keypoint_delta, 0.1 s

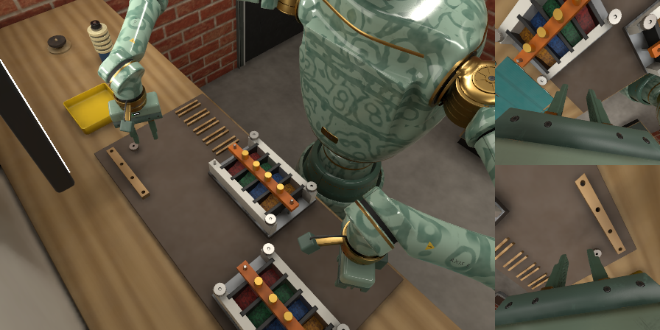R -257 702 577, 0 100 0, -95 0 -30, 36. L 179 642 211, 0 100 0, 21 0 98, 36. Base. Camera 1597, 1 82 57, 100 -1 0

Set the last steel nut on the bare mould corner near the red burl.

R460511516493500510503499486 L500500500 B500500500
